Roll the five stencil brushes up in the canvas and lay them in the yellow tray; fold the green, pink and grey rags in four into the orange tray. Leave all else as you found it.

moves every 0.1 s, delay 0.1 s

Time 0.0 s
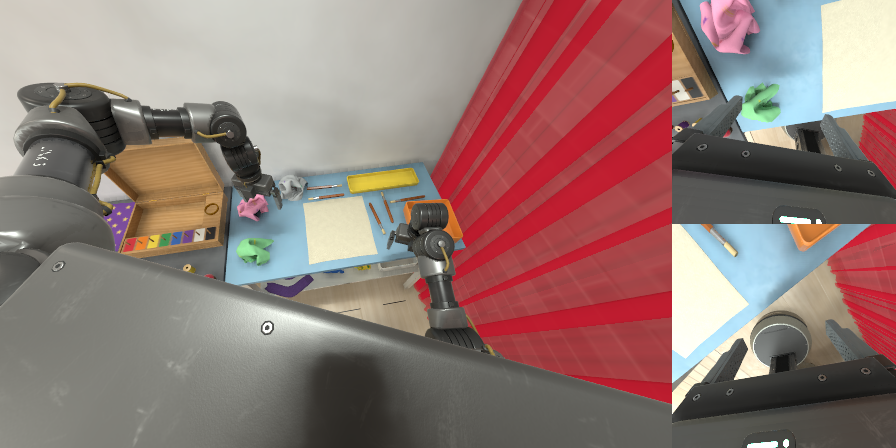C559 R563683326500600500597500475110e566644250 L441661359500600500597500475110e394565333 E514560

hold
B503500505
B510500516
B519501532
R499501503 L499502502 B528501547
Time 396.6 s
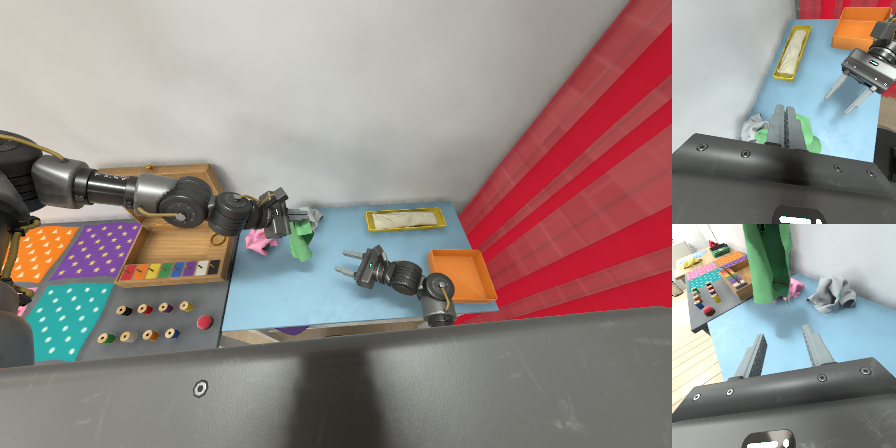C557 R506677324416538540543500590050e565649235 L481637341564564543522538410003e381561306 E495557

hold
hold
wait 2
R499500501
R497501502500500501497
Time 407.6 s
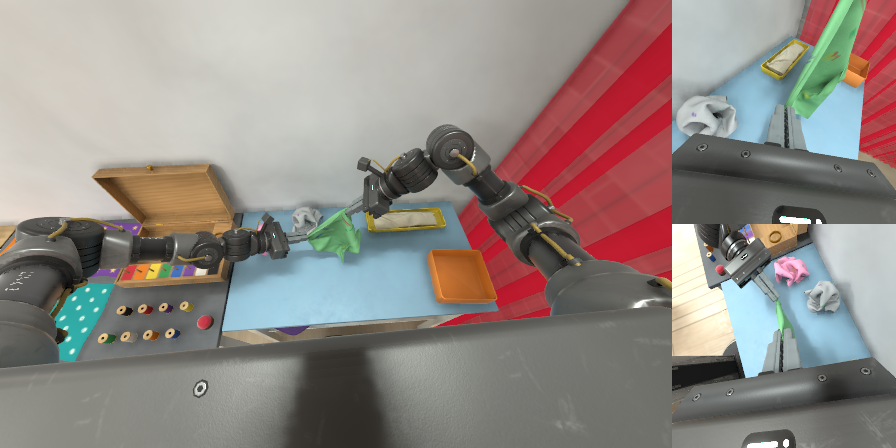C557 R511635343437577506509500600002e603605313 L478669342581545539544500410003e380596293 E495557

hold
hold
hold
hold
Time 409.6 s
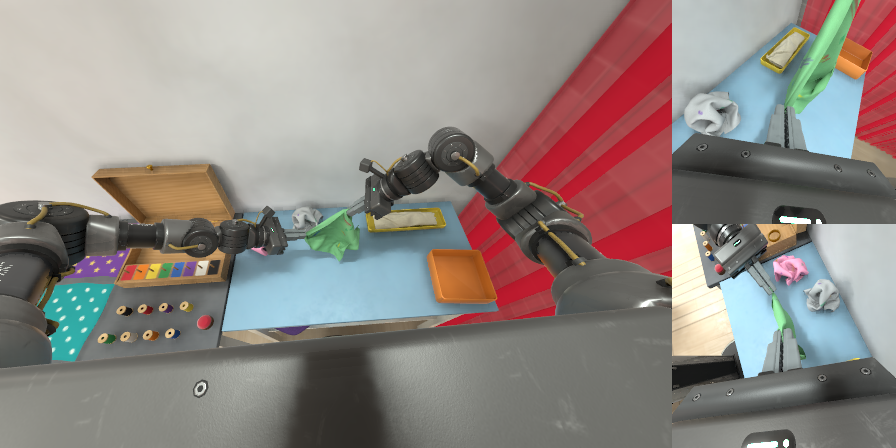C557 R512636343437577506510500600002e607602313 L476664342576555534541500409003e378586297 E495557

R508511501e511498495 L496479498497505509500
R508511501e510499495 L497479499497506509500
R507510500e509499495 L496479499497506509500
R506508500e508498496 L496479499497506508500
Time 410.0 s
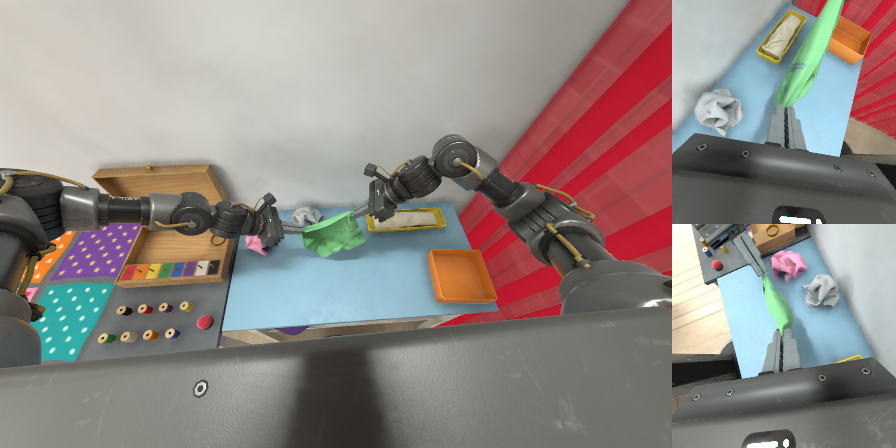C557 R516641344436577506509500600002e611602311 L475655341570566526534501406003e378573302 E495557

R505506500e506498497 L497482498497505507500
R503504500 L498486498497504506500
R502503500 L499490499498503504500
L499495500
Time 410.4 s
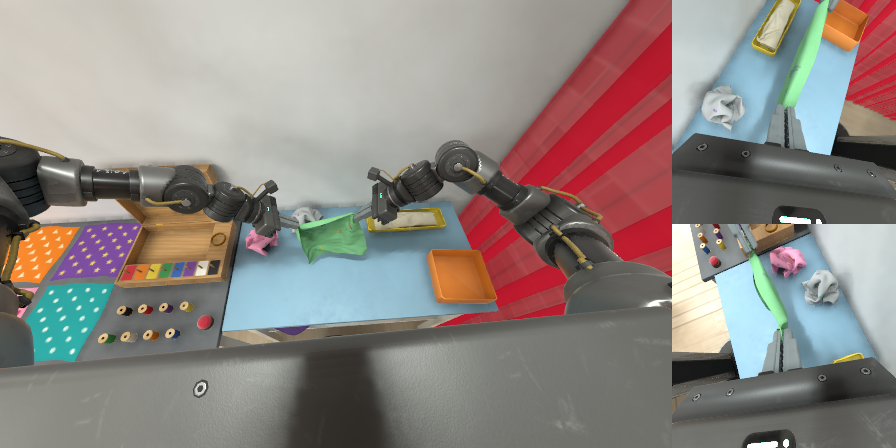C557 R518644344436577506509500600002e613601310 L473648340564574518527500404003e380562305 E495557

hold
hold
hold
hold
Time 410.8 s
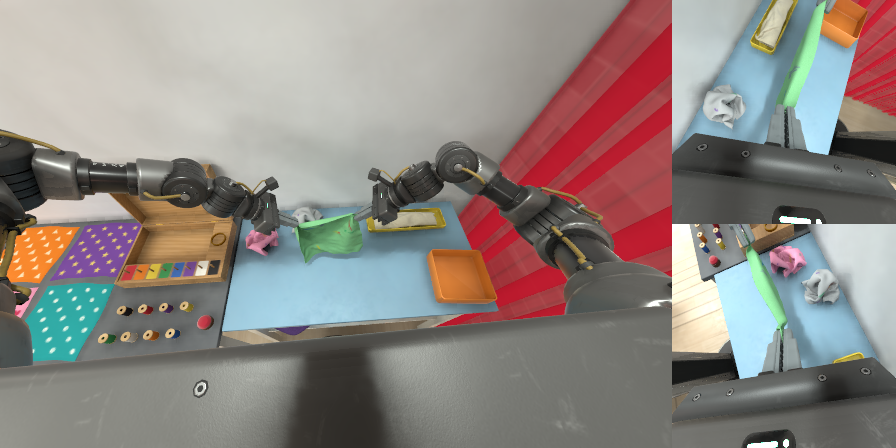C557 R518644344436577506509500600002e614601310 L473646340564575517526500403003e381561305 E495557

hold
hold
hold
hold
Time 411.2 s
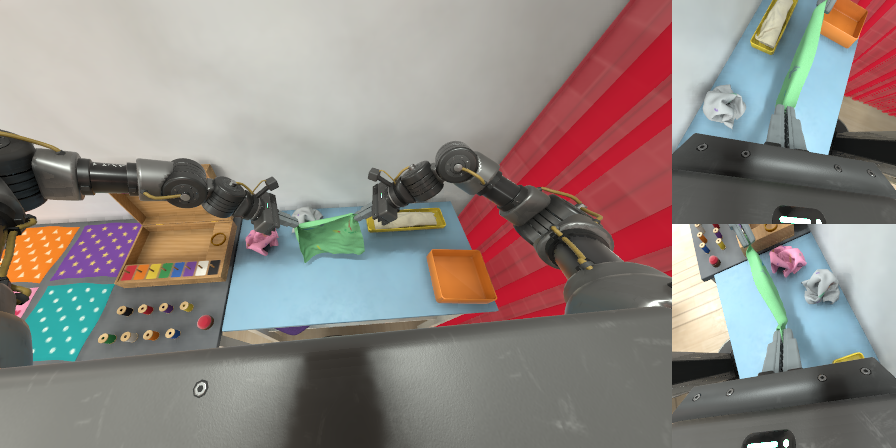C557 R518644344436577506509500600002e614601310 L473646340564575517526500403003e381561306 E495557

hold
hold
hold
hold
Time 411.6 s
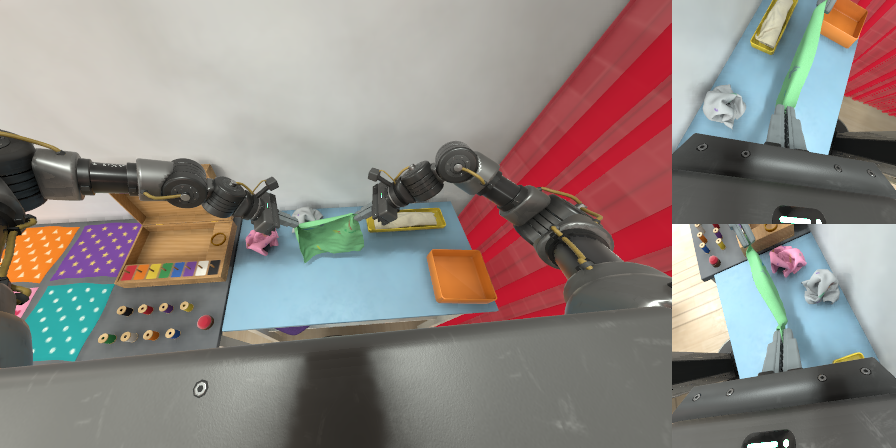C557 R518644344436577506509500600002e614601310 L473646340564575517526500403003e381561306 E495557

hold
hold
hold
hold
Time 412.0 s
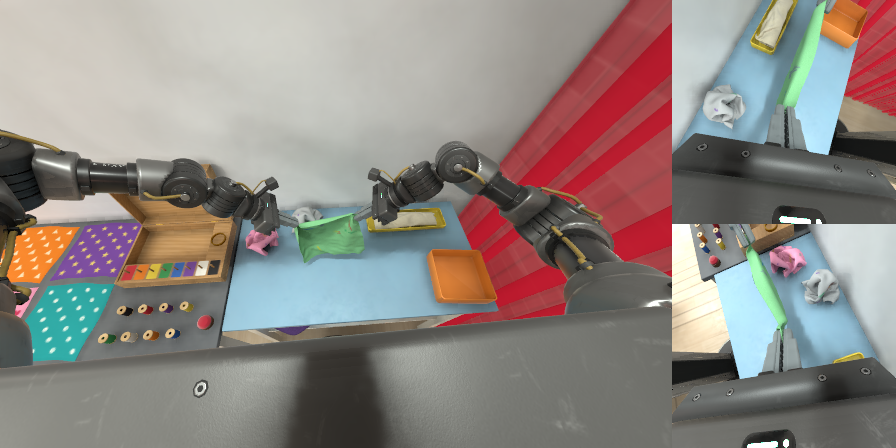C557 R518644344436577506509500600002e614601310 L473646340564575517526500403003e381561306 E495557

hold
hold
hold
hold
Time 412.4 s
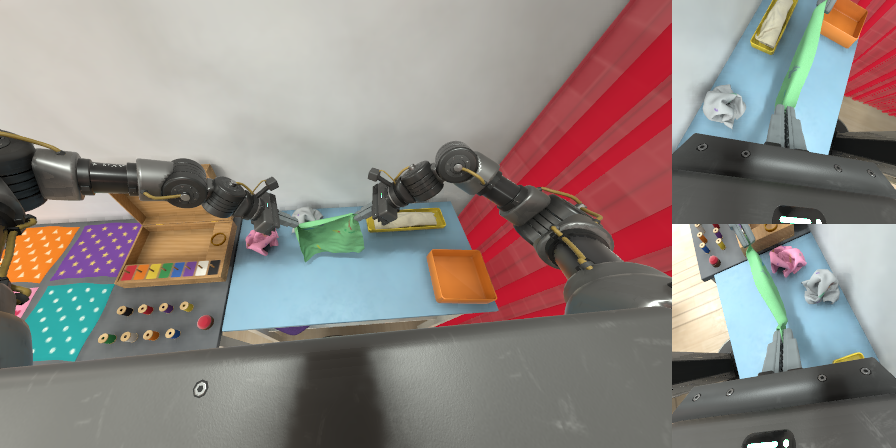C557 R518644344436577506509500600002e614601310 L473646340564575517526500403003e381561306 E495557

hold
hold
hold
hold
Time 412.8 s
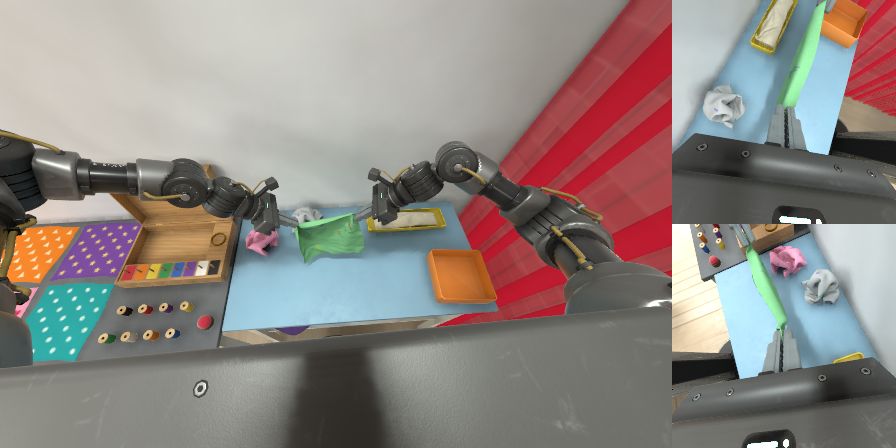C557 R518644344436577506509500600002e614601310 L473646340564575517526500403003e381561306 E495557

hold
R500500499 L500499499
R500500498 L500499498
R501500496 L501500496500500501500
R502500493 L502500493
R504501489 L504500489500501500500
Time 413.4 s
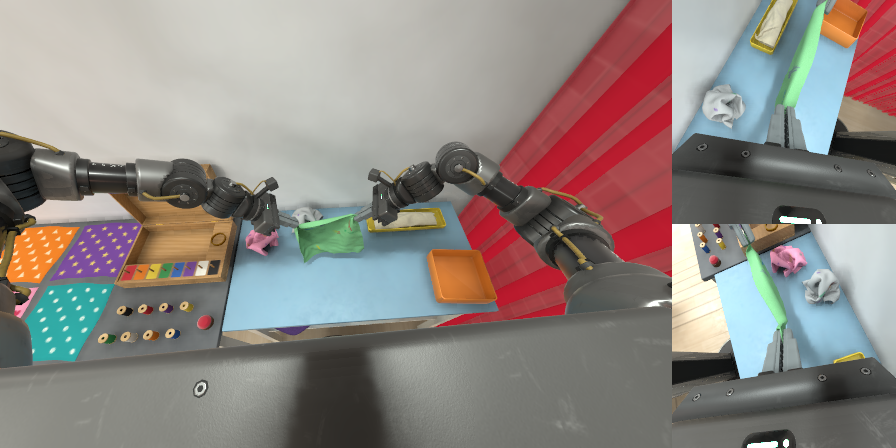C557 R518644343436577506509500600002e614602309 L473646339563576517526500403003e381561305 E495557

R505501485500499500500 L504500485500501500500
R505501481 L505500482
R505501480 L506499480500501501500
R506502479499499500500 L506500479e501499501
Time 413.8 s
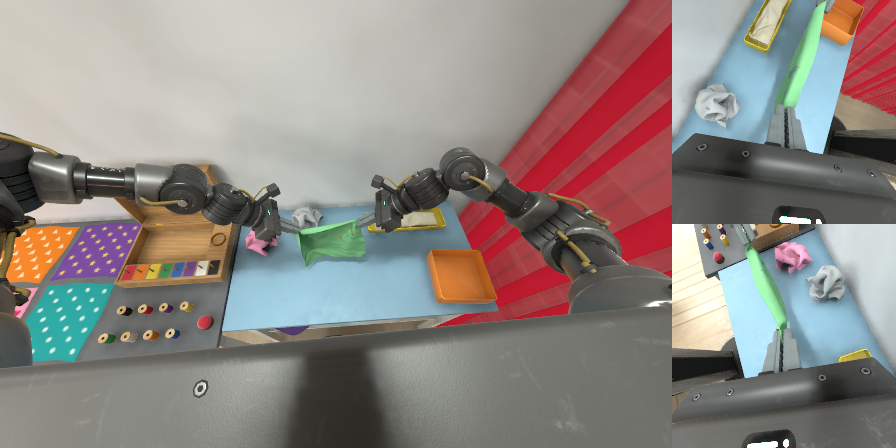C557 R520645338436577506509500600002e617602306 L475646334563576516525500403003e380561305 E495557

R507502479 L506500479500501500500
R507502479500499500500 L506500479500501500500
R505501479500499501500 L506499479499502500500
R506502479 L506500479
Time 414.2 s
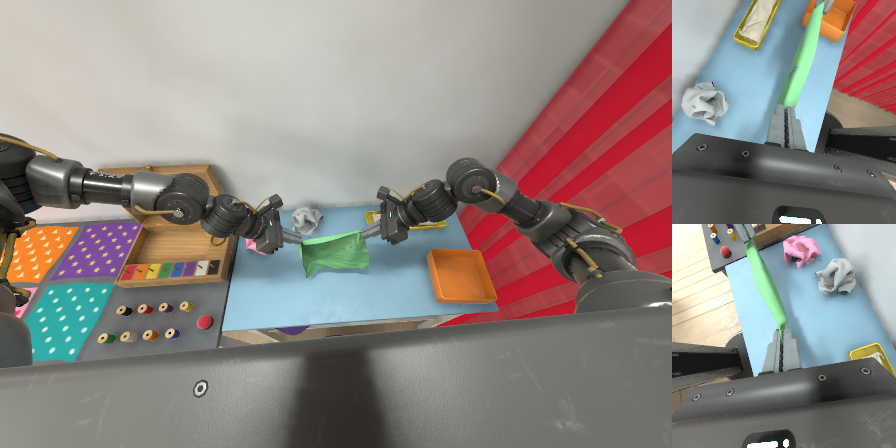C557 R522645329436577505508500600002e621603302 L477646325563576515524500403003e380562305 E495557

R506503480500498500500 L506501481500501501500
R506504484 L506502485500501501500
R505505489 L505504490500502501500
R504508497500499499500 L504508497
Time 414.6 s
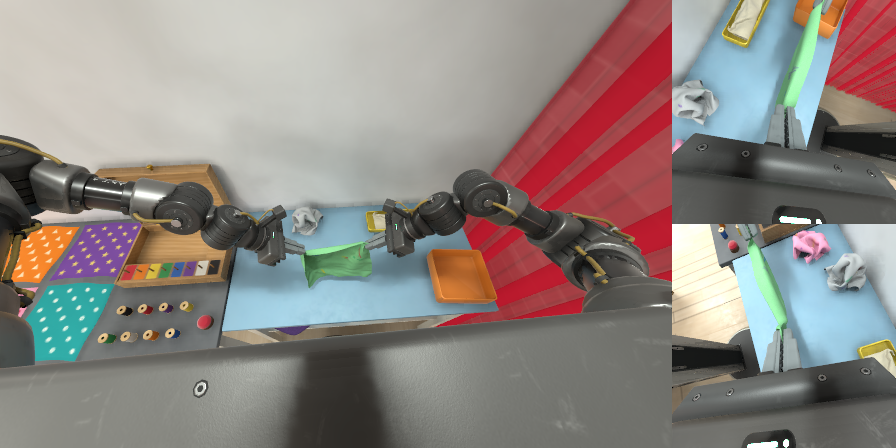C557 R525646321436577504506500600002e626604298 L480646317562577514522500402003e381563306 E495557

R504510503500498499500 L504510503500502501500
R503513508499497499500 L503512509500502501500e510504506
R503514512500498498500 L502514513500502501500e511502507
R503515515500498498500 L502515515499502501500e510504506
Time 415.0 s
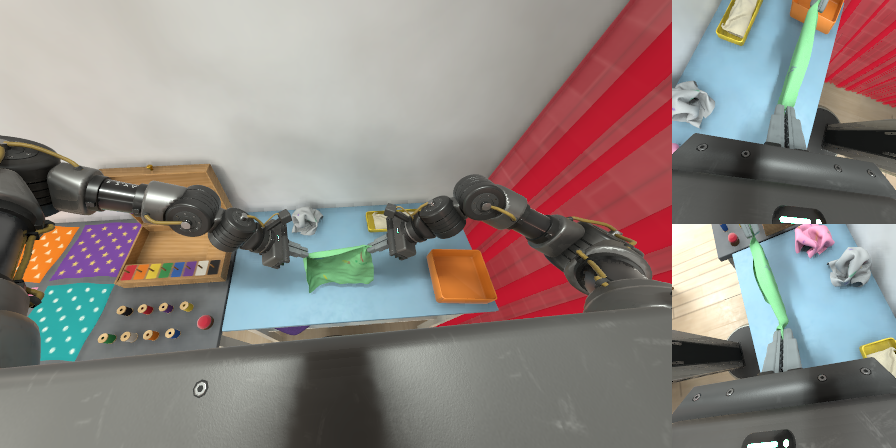C557 R527650321436577502503500600002e626605296 L482650318562578512519500402003e384566307 E495557

R502515516500498498500 L502515515499502502500
R501514516 L501514515
R501513516500499499500 L500514516500502501500
R501514516499499499500 L500513516499502501500
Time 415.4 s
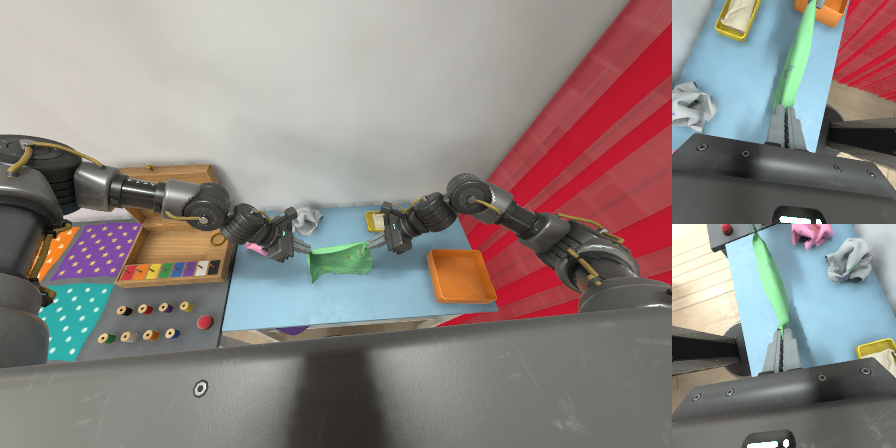C557 R527657328438579500501500600002e623607298 L482657324560579510517499401003e388568310 E495557

R500514516499498499500 L500514516
R500514516499499499500 L500514516499501501500
R500514516499499499500 L500514516
R500513516499499499500 L500513517499501500500
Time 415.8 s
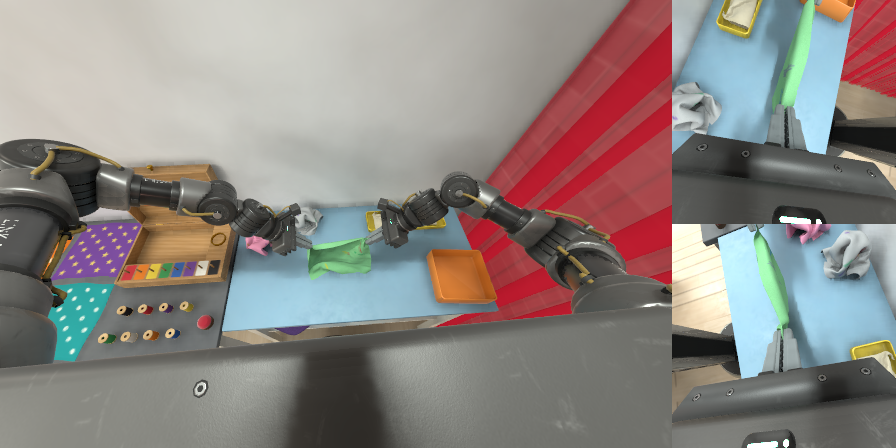C557 R528663335439579498499502600002e619608301 L483663331560580507514498401003e392571311 E495557

R500513516499499499500 L500514516499501500500
R500514516499499499500 L499514516499501501500
R500514516499499499500 L499514516499501501500e514504506
R500513516499499499500 L500513516499501501500
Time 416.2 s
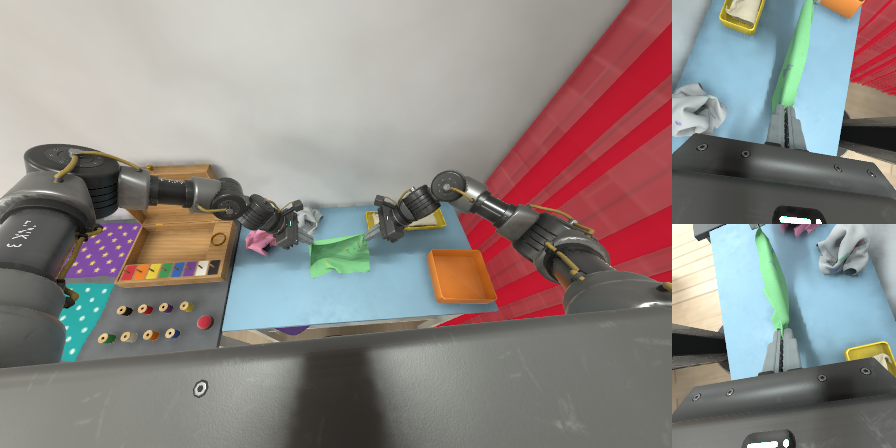C557 R528669341440580495497504600002e614608304 L482669338560580505513497401003e396574313 E495557

R500514517499499499500 L500513516499501501500
R500514517 L500513515498501501500
R500513516499499499500 L500514516
R500514516499499499500 L500514517499501500500
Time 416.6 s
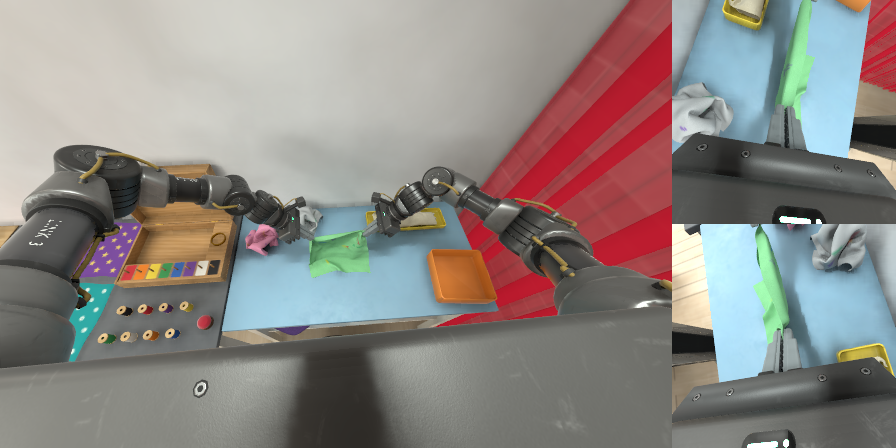C557 R527675349441580493495506600002e608608309 L482675345559581502511494401003e402577315 E495557

R499514516499499499500 L500514516499502500500
R500514516499499499500 L499513516
R500513516499499499500 L500513516499501501500
R500512515500499499500 L500513514499501501500
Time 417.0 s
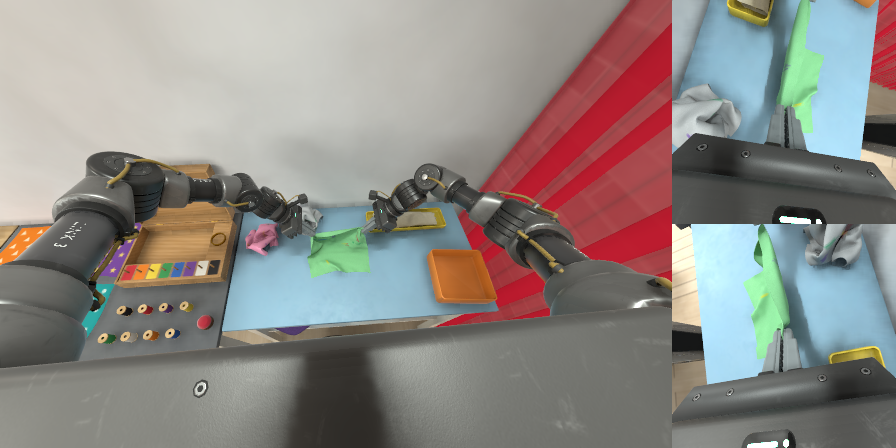C557 R527681355442581490494508600002e600607313 L482680352559581500509493401003e409581316 E495557

R500511513500499499500 L500511512499501501500
R501508510 L500508509
R500505507500499499500 L500505507
R500503504 L500503504
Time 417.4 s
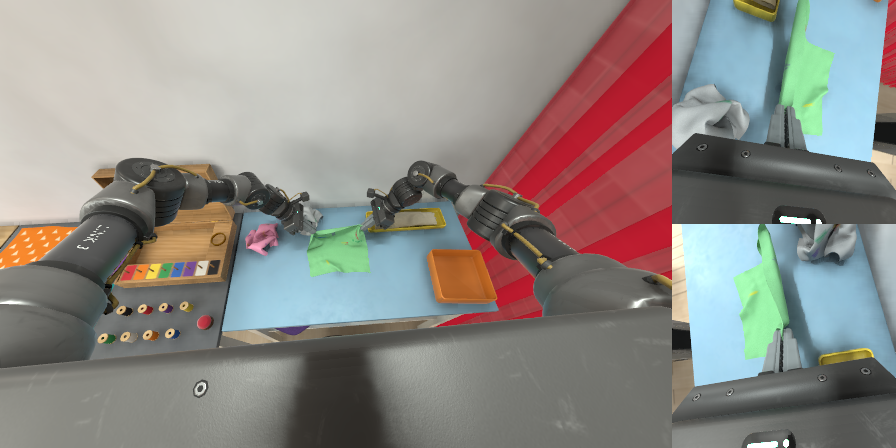C557 R527685361443581489492508599002e592605318 L482685357558582497508491401003e416585317 E495557

hold
hold
L500500500
hold
R500500500499500500500
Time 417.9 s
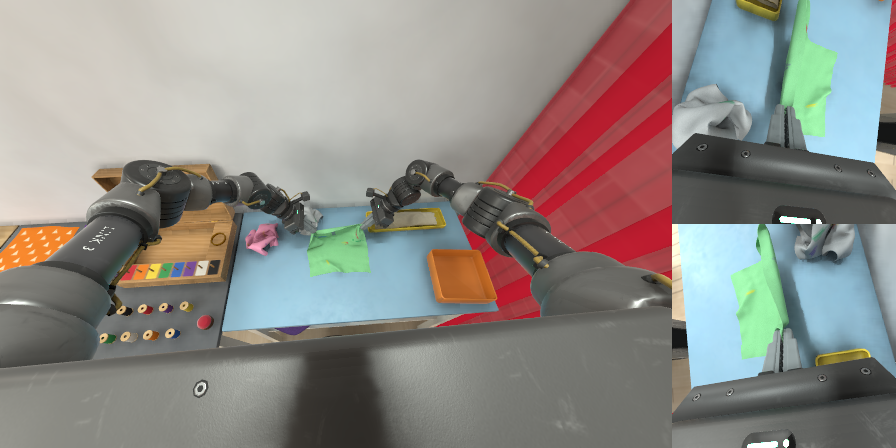C557 R527686362443582489492508599002e589605319 L482686358558582498508491401003e418586317 E495557

hold
hold
hold
hold
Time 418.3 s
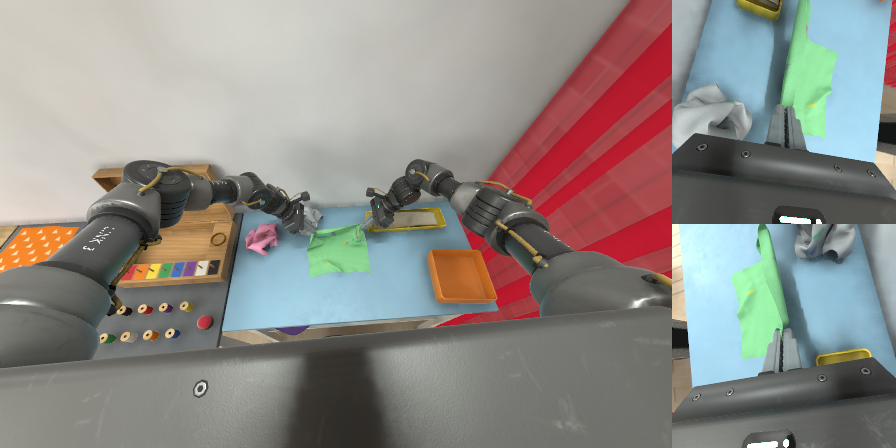C557 R527686362443582488492509599002e589604319 L482686358558582498508491401003e418586317 E495557

R500500499501500500500
R500500498 L500500498501501500500
R501501495503500500500 L500501495503501501500
R502502492506500500500 L501501493505500502500
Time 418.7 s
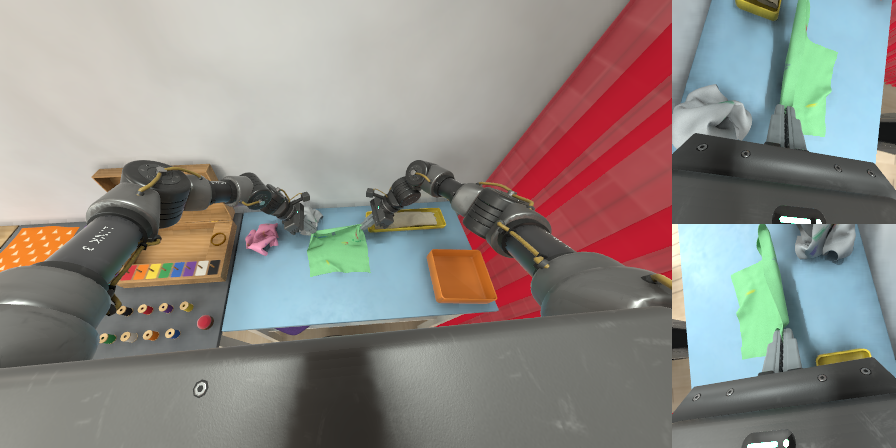C557 R527686362443582489492508599002e590605319 L482686358557582498508493401003e417586317 E495557

R502502487508500500500 L502502489508500502500
R502502485510500499500 L503502485510500502500
R502503484511500499500 L502503484511500502500
R502504483512500500500 L502504484511500502500e484506493
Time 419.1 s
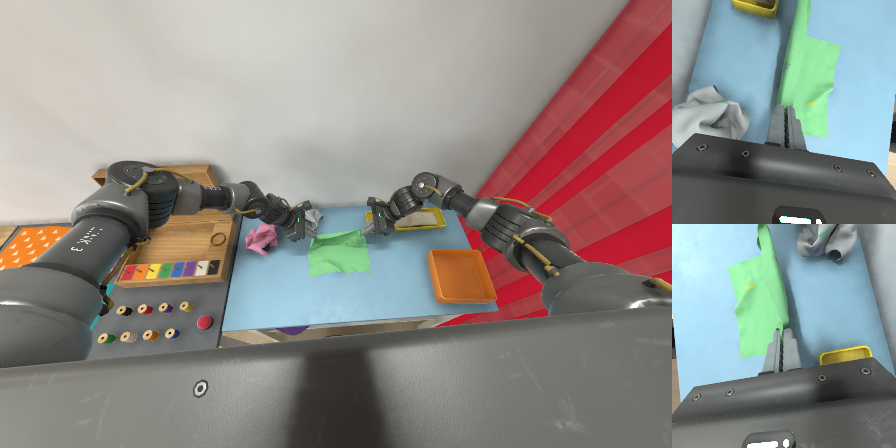C557 R528687356445583499492495600002e600610311 L483687353555583508508505400003e412586316 E495557

R502506483511501500500 L501506484511500502500e486509492
R502507484511501499500 L502507484511499503500e490510492
R502508484511500499500 L501508485510499503500
R501509484510500499500 L502509485510499503500e493515491
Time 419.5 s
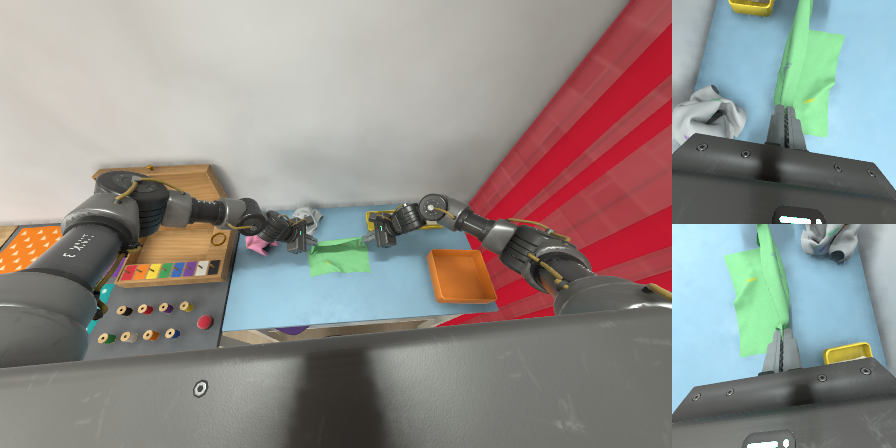C557 R529690350446583514492479597002e610615301 L484690346551583522508521403003e407589313 E495557

R501509484510501499500 L501510484510500503500e491520488
R501509484511501499500 L501509485510500503500e492519488
R502510484511501498500 L501510486510499503500
R501511485510501498500 L501511485510499503500
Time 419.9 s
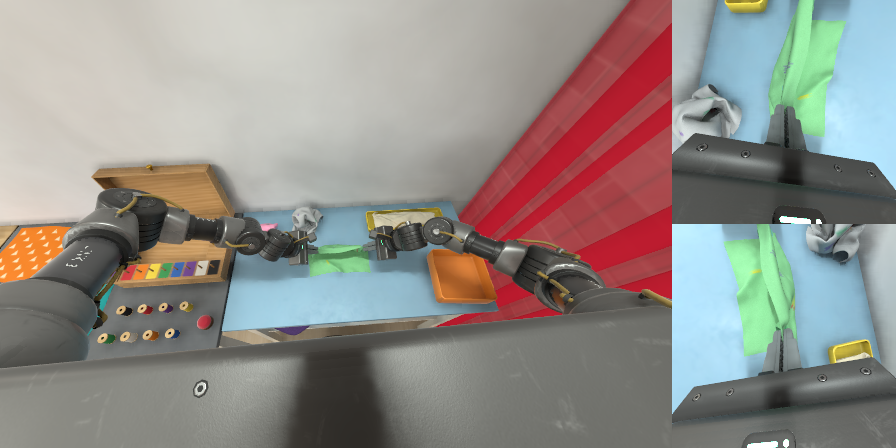C557 R530694343447581526492465593002e616619291 L485694340548581534507535407003e404595308 E495557

R501512486510501499500 L501512486509499503500e498522485
R501513487510501499500 L501512488509499502500e497525482
R501513488509501499500 L500513489509499502500e500525483
R500513487509501499500 L500514488510499502500
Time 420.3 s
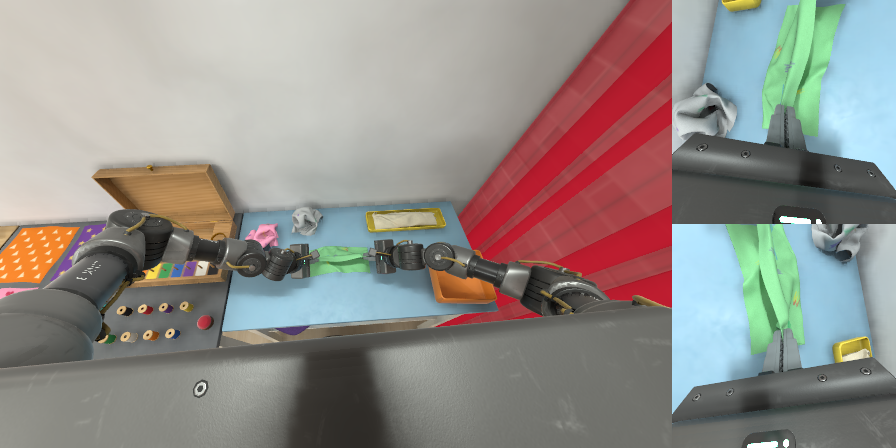C557 R530699337449578538493452588002e618624282 L485699335544578545507547412003e402604303 E495557

R501514488509501499500 L501514489509499502500e504524483
R501514489510502499500 L502514490509499502500e504526480
R501514490509502499500 L501514491509498502500e506525480
R500514491509502499500 L501514491509498502500e508524480
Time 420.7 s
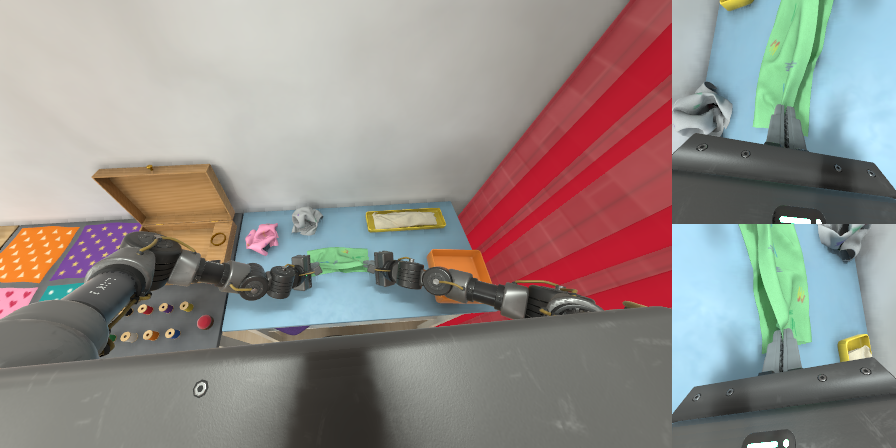C557 R530705332451573549493442581002e618628273 L485705330540573555506558419003e404614296 E495557

R500512493508501500500 L500512494508499502500e507521482
R500510494506501500500 L500510496506499502500e506517485
R501506497 L501505498e504510491
R500502499502500500500 L501503499502500500500
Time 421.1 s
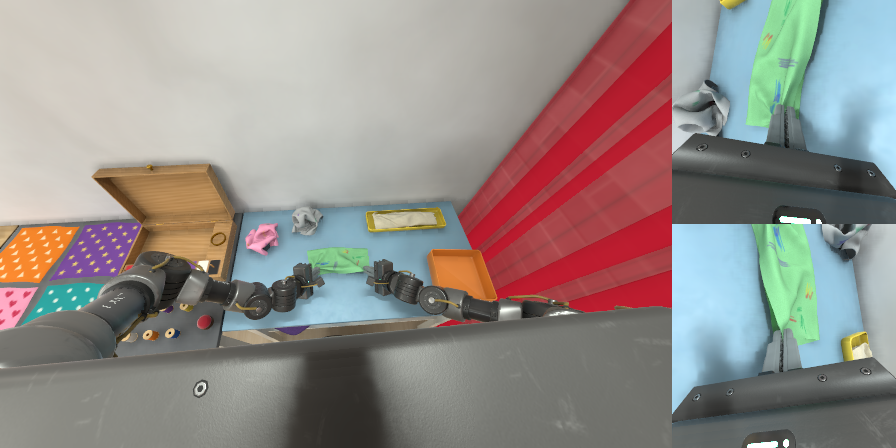C557 R531710330453568556494434575002e615633267 L485710328537568563506566425003e407623288 E495557

R500501500
hold
hold
R500498500500500500522 L500498500500500500522
R500496500 L500495500
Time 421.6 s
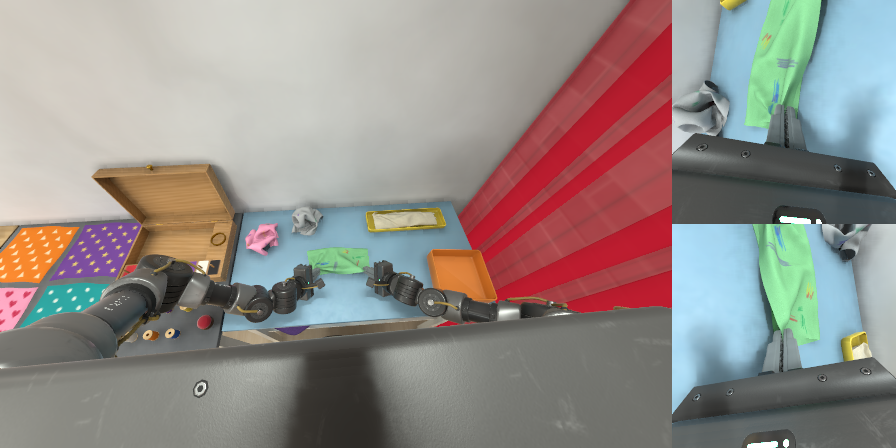C557 R531710329452567557494433574002e615633266 L485710328538567564506567426003e407624287 E495557

R501494499 L499493499
R502492497500500500510 L498492497500500500519
R504488495 L497489494
R506485493 L496486492e488497496
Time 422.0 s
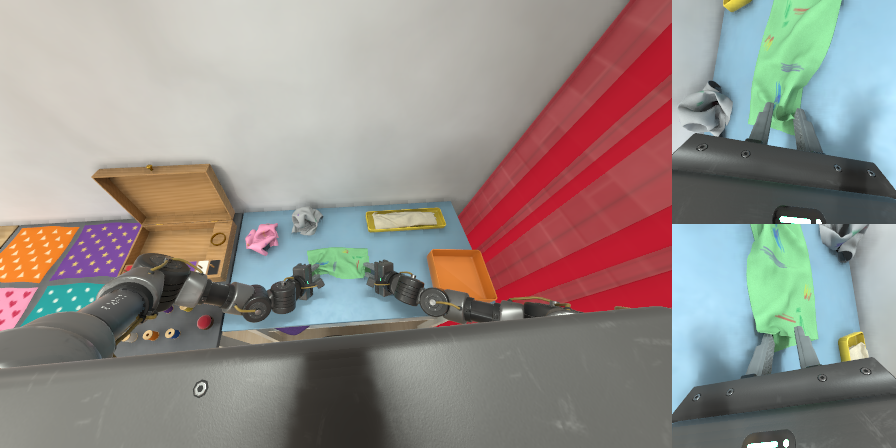C557 R531708329453567557494433574030e616632265 L485708327537567564506567426030e406623287 E495557

R507482491 L494482490e484498491
R508480490 L494480489e483497492
R508480490 L493480488e485495496
R508482491 L494482490
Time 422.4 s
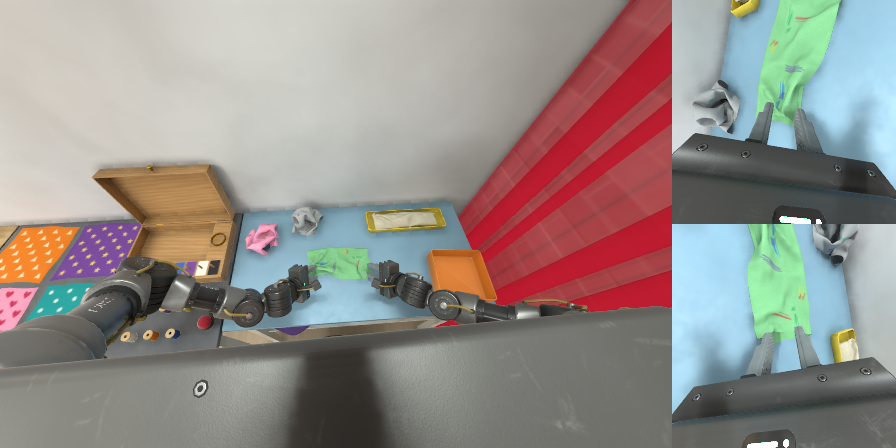C557 R534701325453567557494433574030e622629264 L483701323537568564506567426030e399622285 E495557

R506486494 L496486493
R503492496 L497492496
R501496498 L499496498
hold
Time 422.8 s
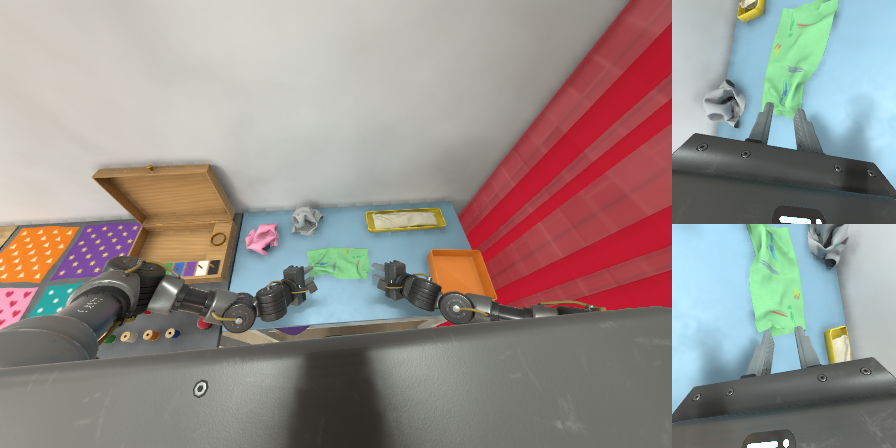C557 R536695322453567557494433574030e627626262 L481695320537568564506567426030e395620284 E495557

L500500500
hold
hold
R500500501500501500500
R499500501499503500500 L499500500500499500500
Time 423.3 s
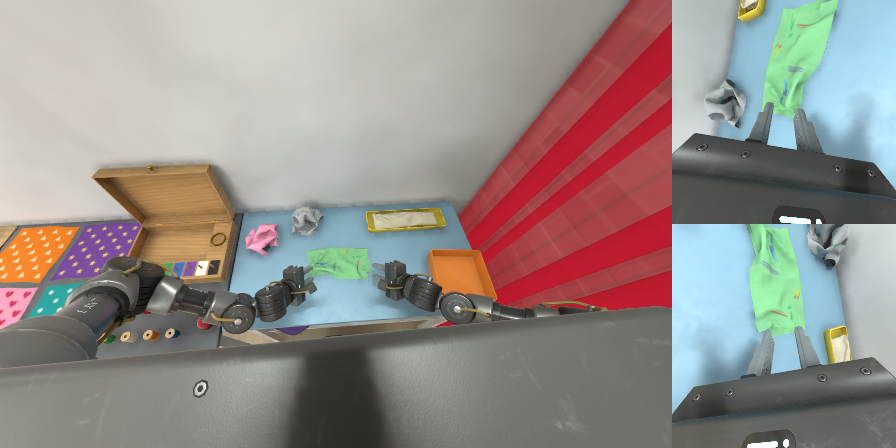C557 R536694322453567557494433574030e627625262 L481694320537567564506567426030e395620284 E495557

R496501502497506501500 L498499501499498500500
R494501504495509501500 L497499502498497500500
R493501505493512501500e488509505 L495498503497496499500
R491500506492514502500 L492498503497494499500
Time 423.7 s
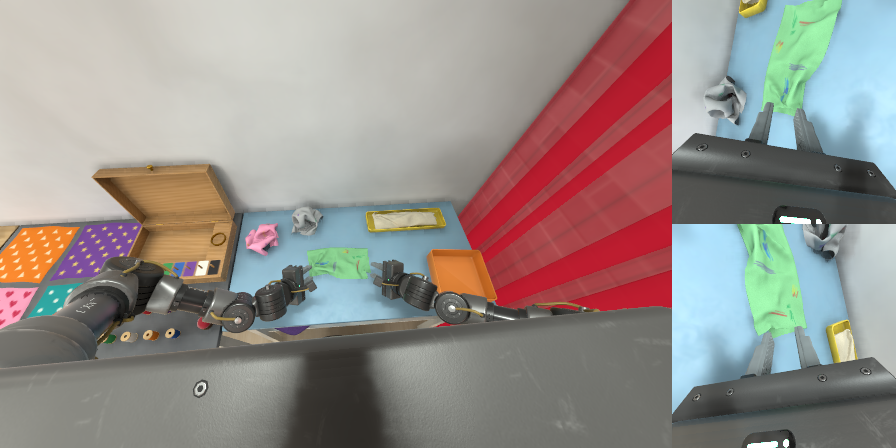C557 R535695324458570558503437578030e624628262 L480694320536569564508565425030e395620284 E495557

R491501507492515502500 L490498504496492499500
R491501507492516502503 L490498504495491499503
R491501506491516502500 L490497505495491498500
R491501506491516502500 L489497505495491498500
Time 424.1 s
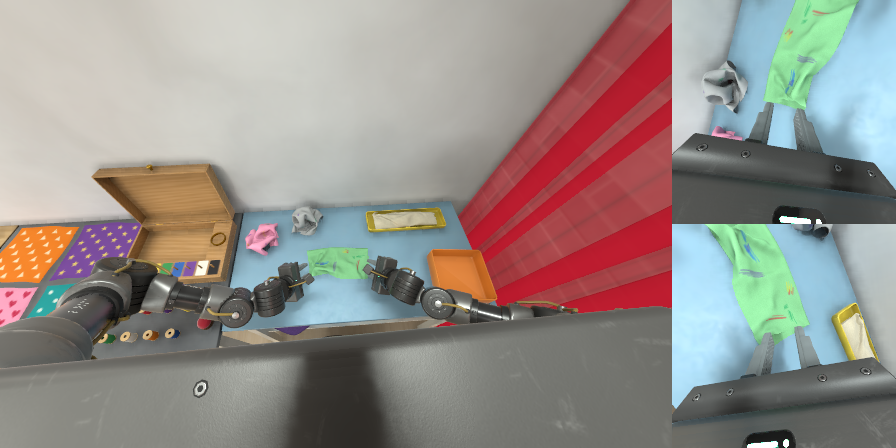C557 R531695326468576557522447582030e618632263 L476693322530572563518560422033e393619284 E495557

R491502506492515502500 L488497505494490498500
R491502506492515502500 L489497505494490499500e494494500
R490501505492515502500 L489497504495491499500e495495500
R491501506492515502500 L489497505495491498500
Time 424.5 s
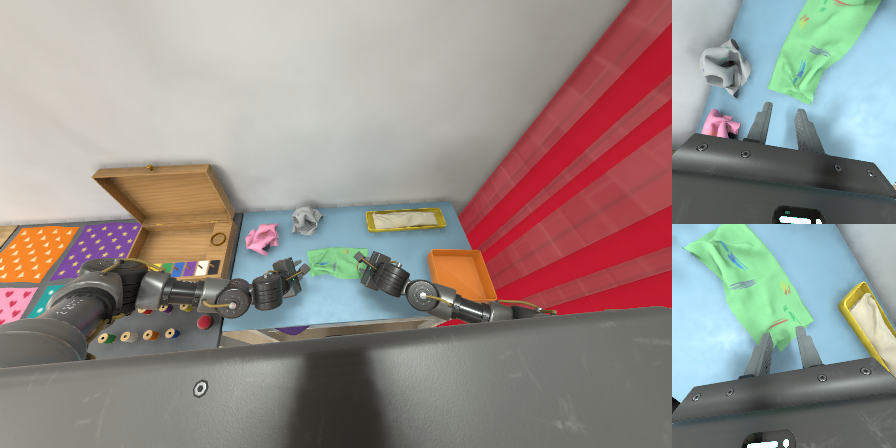C557 R527696329478582554542458580033e609637264 L471692324523576561531553421033e390617283 E495557

R491501505492515502500 L489498504495491498500
R490501506491516502503 L490498504495491499500
R490501505491516502500 L490498504494491499500
R490501505492515502500 L489497504494490498503
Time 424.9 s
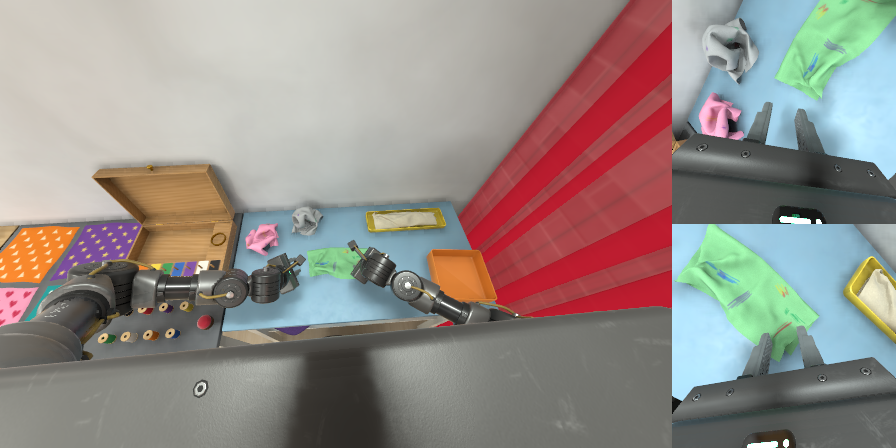C557 R523696331487587547561470573036e597642263 L467691326517580558542547422033e387617281 E495557

R490501505492515502500 L489497504494490498500
R490501506492516502500 L490498504494491498500
R490501505491516502500 L490497505495491499500
R490500505491515502500 L489498504495491499500
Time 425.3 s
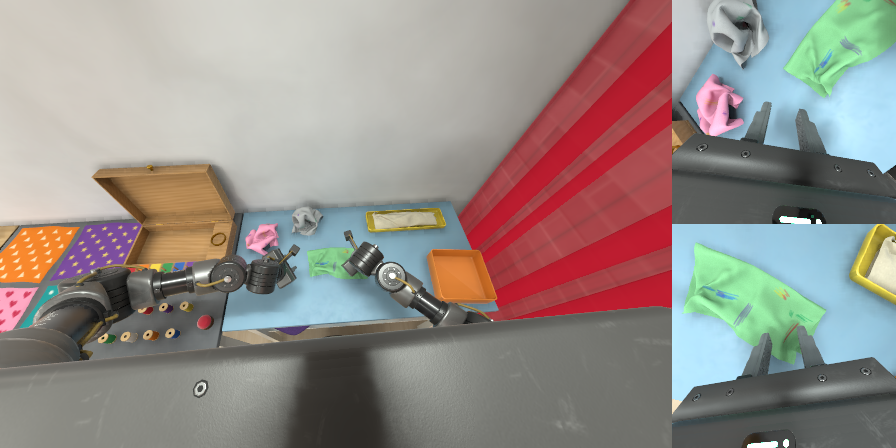C557 R519697334494592538577480560036e583646261 L462690328512584553554539426036e386618278 E495557

R490500505492515502500 L489497504495491499500e505505498
R490500506492516502503 L489497504494490498500e506505500
R490501505492516502500 L490497504494490498500
R489501504492515502500 L489498504494491499500
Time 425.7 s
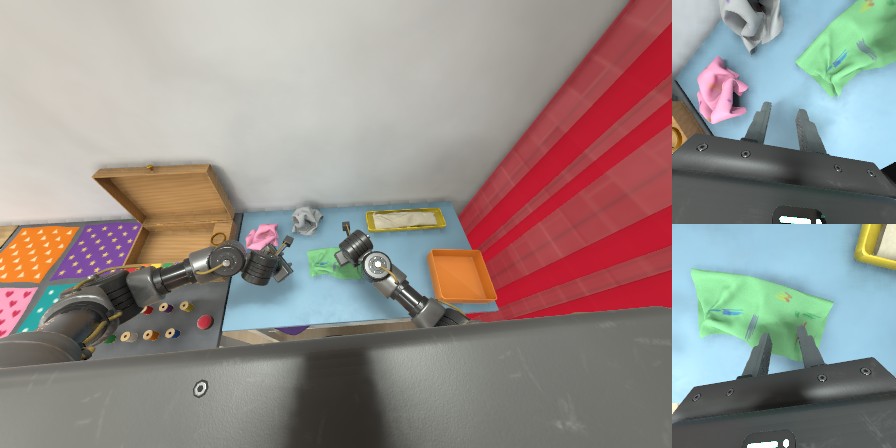C557 R515697336498596527590490543037e570647263 L458688330507588547565532431036e388620277 E495557

R489500505492515502500 L489498504495491499500
R489500505492515502500 L490498504495491499500
R489501504492515502500 L490498503494491499500
R490502504492514501500 L490497504494491499503
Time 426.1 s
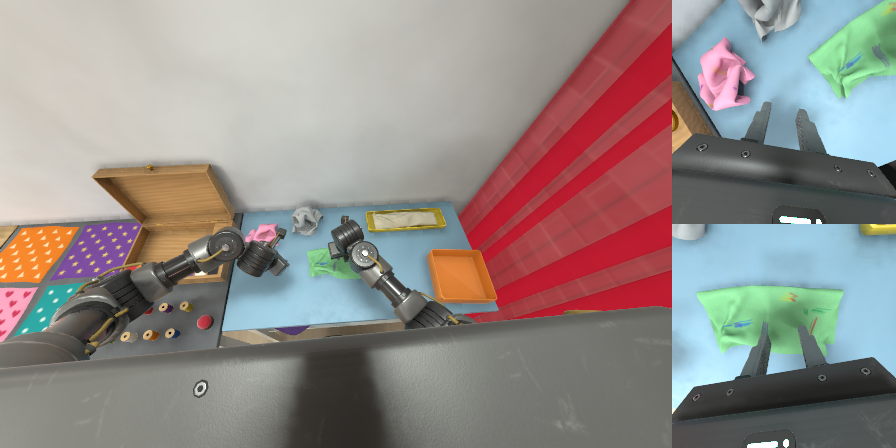C557 R510697338500599516597497523039e559646267 L453687331503591541574525438036e391622277 E495557

R491506503492513501500 L490497504494490499500
R493509503493510501500 L491497504495490499500e505494512
R495507501496506501500 L494498503497494499500e502493510
hold
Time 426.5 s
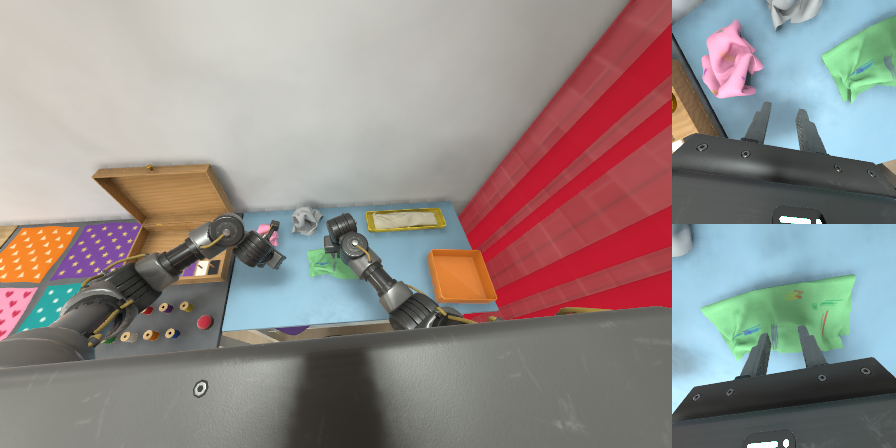C557 R506700339500600505600500506039e550643271 L449686333500594534583519447036e393621281 E495557

R500500500
Re504500502
R500508500499500500500 L498499500498497500500e499495506
R499520500497501500500 L494499502496494499500e499489512
